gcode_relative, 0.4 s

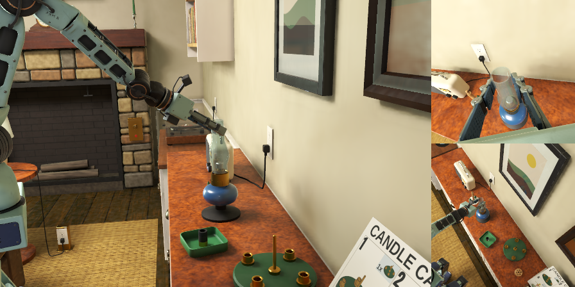R 655 46 289, 84 5 -54, 9 -100 4, 40. Camera 145 -1065 542, 40 88 -24, 91 -42 -3

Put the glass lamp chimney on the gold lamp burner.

G91 G1 X-0.6 Y0.1 Z-8.7 A0.0 B0.0 C0.0 S27.5
